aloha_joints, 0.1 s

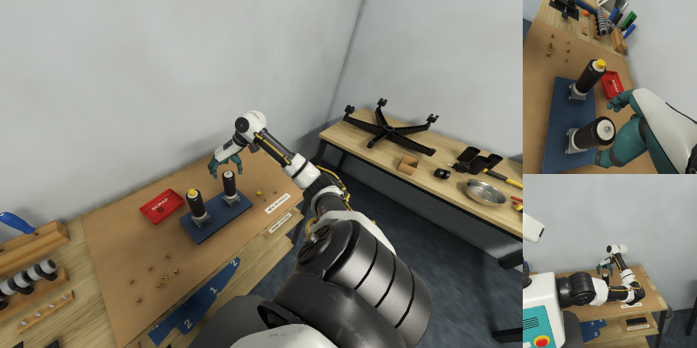R joints 23 53 98 80 -88 -39, 475 -401 204, 0 0 -100, 62 78 0, 78, tips 15 1 124, 24 92 126, 7 96 126, -10 40 66, -21 40 59. Torso joints 336. Base. Head -51 42. Camera 64 -71 701, 43 -57 -70, -78 -62 3
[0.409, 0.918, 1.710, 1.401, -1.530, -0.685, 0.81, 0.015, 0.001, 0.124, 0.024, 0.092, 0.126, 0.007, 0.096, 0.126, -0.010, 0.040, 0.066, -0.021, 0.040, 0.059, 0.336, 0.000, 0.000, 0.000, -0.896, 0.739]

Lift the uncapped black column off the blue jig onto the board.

[0.387, 0.897, 1.692, 1.378, -1.510, -0.714, 0.79, 0.015, 0.004, 0.124, 0.024, 0.093, 0.126, 0.007, 0.092, 0.125, -0.010, 0.040, 0.066, -0.021, 0.040, 0.059, 0.336, 0.000, 0.000, 0.000, -0.896, 0.739]
